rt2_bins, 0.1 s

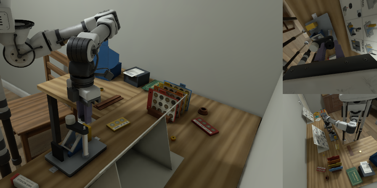R 402 -355 183, 1 1 -100, 35 -94 0, 27. Base. Camera 272 -954 606, 42 77 -48, 89 -44 9

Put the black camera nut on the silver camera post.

0 127 128 126 127 129 128 254 128 128 128
